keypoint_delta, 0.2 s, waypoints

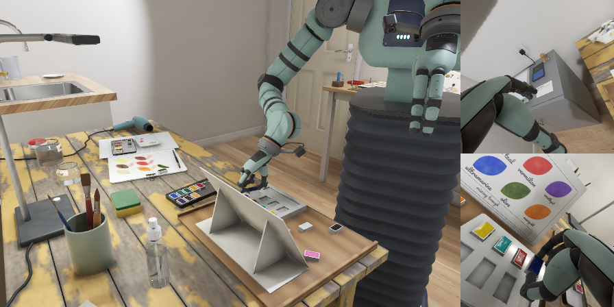R 57 414 745, -5 100 -5, -88 -7 -48, 15, tips 14 19 91, 14 57 91, 5 37 56. L 266 119 426, 0 100 0, 47 0 88, 81, tips 13 10 103, 18 -89 104, 3 -89 105. Base. Camera 1209, 0 37 93, 100 1 0

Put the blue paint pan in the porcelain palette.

R541503484481499499508501510t500506498i500493498m500500499 L500501500 B500500500
